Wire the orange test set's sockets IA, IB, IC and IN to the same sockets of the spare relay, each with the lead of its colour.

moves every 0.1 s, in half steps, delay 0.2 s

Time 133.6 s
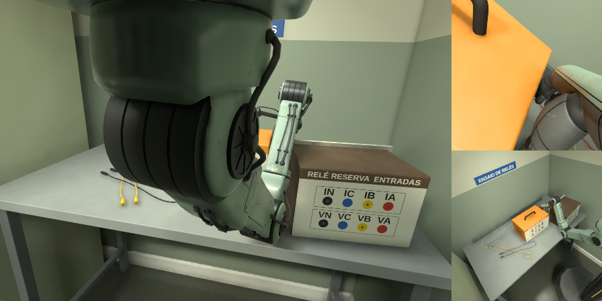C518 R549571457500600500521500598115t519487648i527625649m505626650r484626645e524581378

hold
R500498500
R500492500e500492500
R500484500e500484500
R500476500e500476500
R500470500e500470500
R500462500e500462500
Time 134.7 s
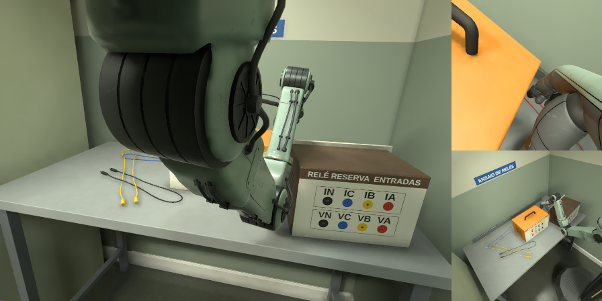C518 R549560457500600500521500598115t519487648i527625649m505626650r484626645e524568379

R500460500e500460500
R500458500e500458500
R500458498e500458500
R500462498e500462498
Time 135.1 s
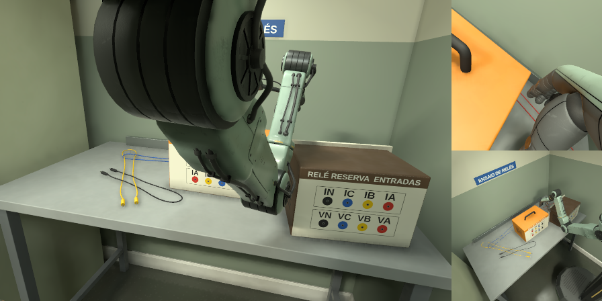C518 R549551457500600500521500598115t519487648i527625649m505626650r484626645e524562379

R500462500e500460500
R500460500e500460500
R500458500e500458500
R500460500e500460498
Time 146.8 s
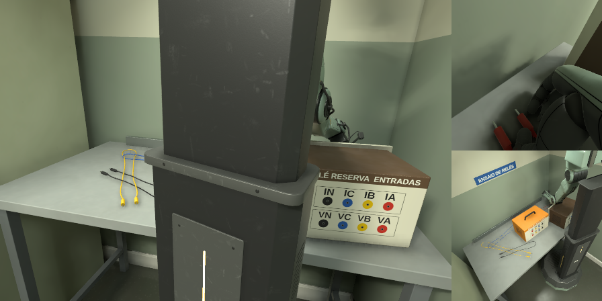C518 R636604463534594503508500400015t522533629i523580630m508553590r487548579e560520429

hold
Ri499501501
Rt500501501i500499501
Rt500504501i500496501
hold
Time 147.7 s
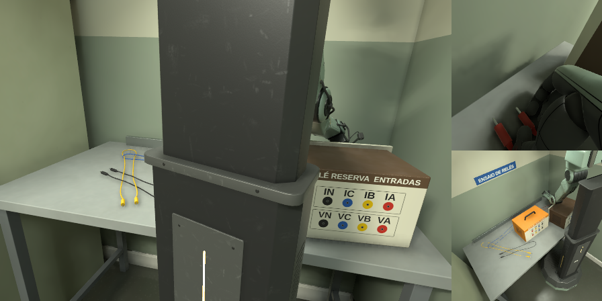C518 R636605463534594503508500400009t523536628i524576630m508553590r487548579e561520429

Rt499503501i500496501
Ri500496501
Rt499498500i500499500
Rt501508496i502491495m500500498r500500499
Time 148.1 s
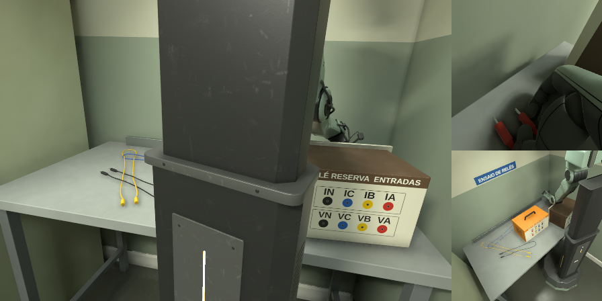C518 R636605463534594503508500400004t523539628i524570631m508553590r487548579e561520429

Rt502517492i504483490m500499496r500500496
R498504498t503525487i505478485
R498496498t502522489i504481487m500500496r500500496
R498486498t503523488i505480487m500500496r500500497
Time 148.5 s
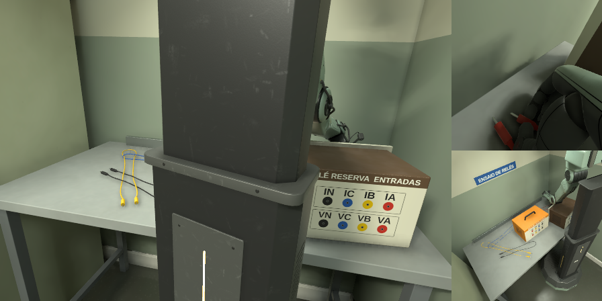C518 R636605463534594503508500400000t523541626i525566629m508552588r487548578e561520429

R500472500t502521489i504480488m500500496r500500497
R498462504t502516491i503483490m500500496r500501497
R483452517498492504500t502512494i503487492m500500496r500501497
R464444532496484508500t502510495i502489494m500500496r500501497
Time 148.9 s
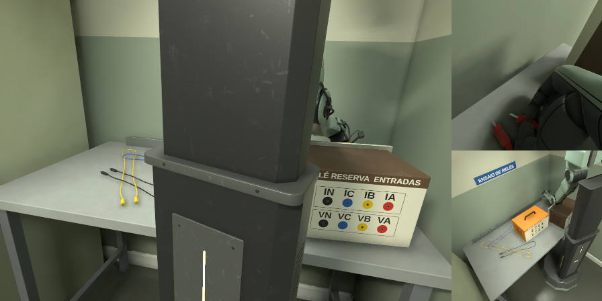C518 R636602463534594503508500400000t522543627i525566630m508552583r487548574e560521428

R446436541496478508500t502513493i502487492m500500496r500501497
R437432544498472506500t502515492i503485490r500501497
R428434540500468504500t503518490i502483488m500501498
R422438533502464502500t504520488i500482487r500502498
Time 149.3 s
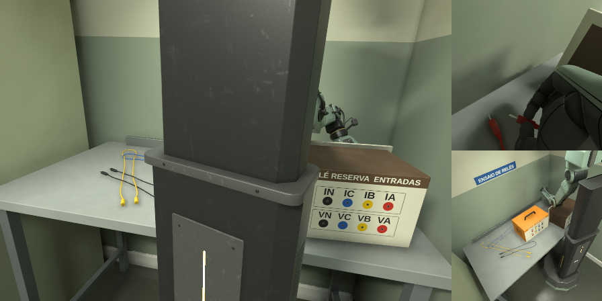C518 R629590469529595505519499402000t522543628i527566630m508552578r487550570e554524426

R417440527502462500500t505522486i503479485m500502499
R413444523502462498500t505522487
R411446519504460496500
R409448515504458496500
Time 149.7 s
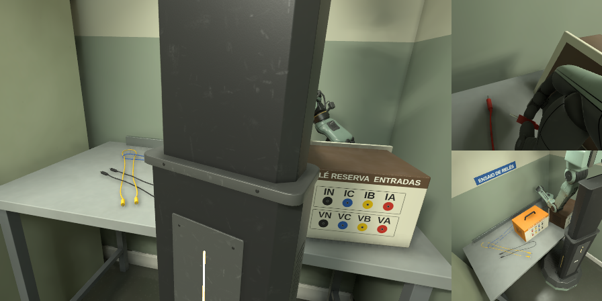C518 R612575477526596513544501410000t522543627i525566630m508553576r486552567e543529419

R409448512504458496500
R411446511504458496500
R410446509506458498500
R408448510506458498500
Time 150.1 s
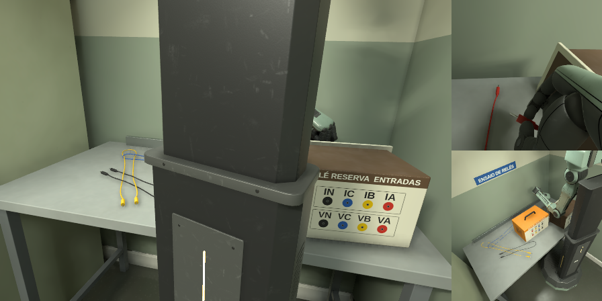C518 R592563482523594524569501428000t523543627i525566630m508554576r486552567e533534408

R406450510504458498500
R408454508504458498500
R416464505502462498500
R428472504502466498500
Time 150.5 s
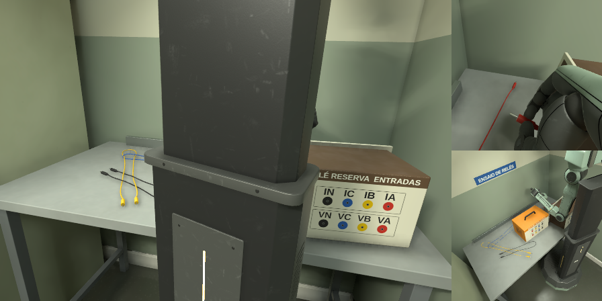C518 R572551484517593533588501453000t523543627i525566630m508554576r486552567e528535398

R446482503502474500500
R462488502502482500500
R480494501500490500500
R492498500
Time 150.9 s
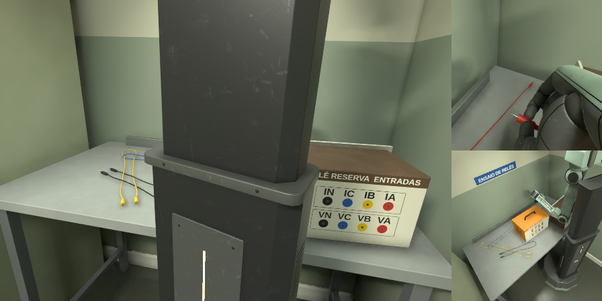C518 R556545485510592538597499476000t523543627i525566630m508554576r486552567e527536392

hold
Rt502518490i504482488m500500499
Rt502514492i503485490m500501498r500501498
Rt501510495i502489493
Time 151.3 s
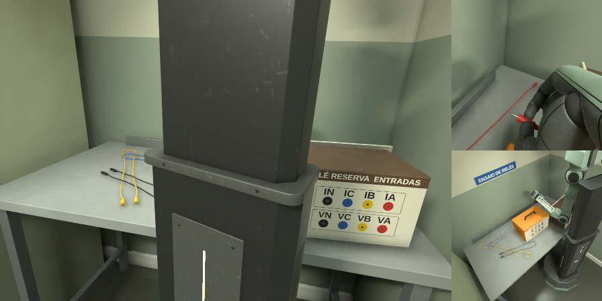C518 R553544485508592538598499480000t523543627i525566630m508554576r486552567e526536391

Rt502509496i502491494m500500499r500500499 B498500499
Rm500499501r500500501 B490500495
R500500500 B480500489
B470500483
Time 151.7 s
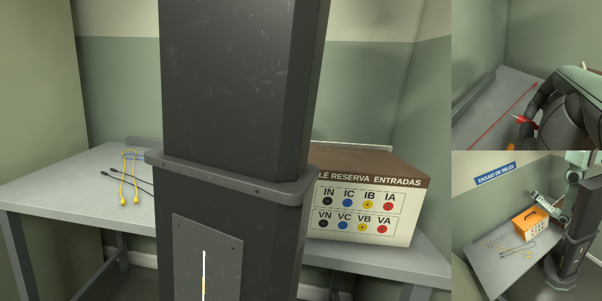C518 R553544485508592538598499480000t523542628i525566630m508555574r487553565e526536391

B461501479
B454501474
R500498496 B448501472
B444502470
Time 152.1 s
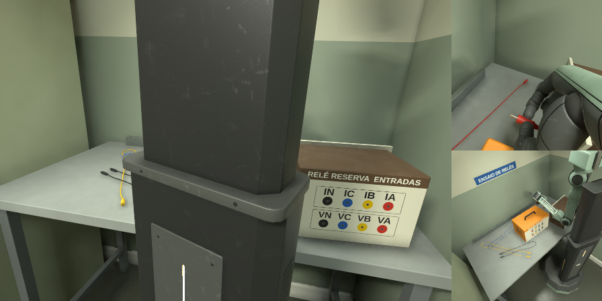C518 R552544473510592538597499476000t523542628i526566630m508554575r486553567e521536380

B442502468
B442502470
B444502471
B448501472
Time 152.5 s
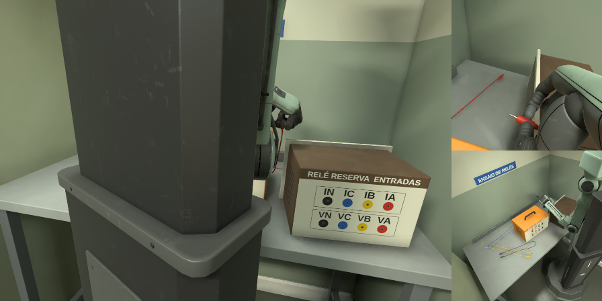C518 R548544449514592537594499467000t523542628i526566630m508554575r486553567e508536360

B454501476
B461501479
R502502504 B469501483
R502502504 B479500489
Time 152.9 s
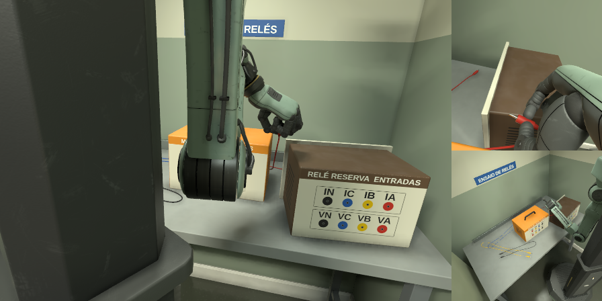C518 R542544426517592536591499459000t523542628i526566630m508554575r486553567e495536341

B490500495
hold
hold
hold
